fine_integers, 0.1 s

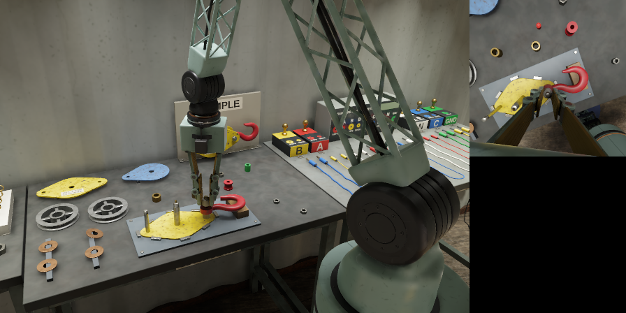R 189 -539 88, 0 0 -100, -87 50 0, 23. Camera 520 376 694, -38 -82 -44, -91 42 1
18943,-53866,8762,15767,-27143,35,2255

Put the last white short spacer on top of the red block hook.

18942,-53864,7862,15764,-27138,82,1007
